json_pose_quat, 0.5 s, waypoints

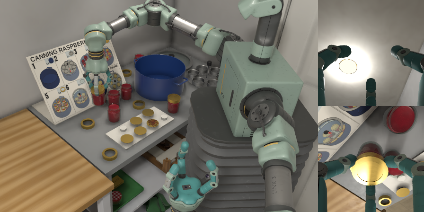R 565 -302 138, 0 0 -100, -85 52 0, 51, tips 0 -34 146, 27 17 146, -31 17 147. L 301 390 394, 0 0 100, 12 -99 0, 72, tips 0 44 146, 38 -22 147, -38 -22 147. Base. Camera 441 918 926, -9 -81 -58, -100 8 6
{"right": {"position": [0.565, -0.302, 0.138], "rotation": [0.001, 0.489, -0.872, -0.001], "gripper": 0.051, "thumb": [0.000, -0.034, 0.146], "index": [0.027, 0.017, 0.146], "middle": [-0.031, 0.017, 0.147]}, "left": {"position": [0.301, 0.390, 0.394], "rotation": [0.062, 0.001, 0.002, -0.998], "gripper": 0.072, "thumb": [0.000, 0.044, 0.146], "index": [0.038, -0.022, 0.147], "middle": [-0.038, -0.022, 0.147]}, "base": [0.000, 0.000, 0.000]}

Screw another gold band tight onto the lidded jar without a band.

{"right": {"position": [0.567, -0.306, 0.083], "rotation": [-0.002, 0.495, -0.869, 0.001], "gripper": 0.037, "thumb": [0.001, -0.015, 0.140], "index": [0.008, 0.007, 0.138], "middle": [-0.004, 0.000, 0.134]}, "left": {"position": [0.301, 0.391, 0.394], "rotation": [0.062, 0.001, 0.001, -0.998], "thumb": [0.000, 0.044, 0.147], "index": [0.037, -0.022, 0.147]}}
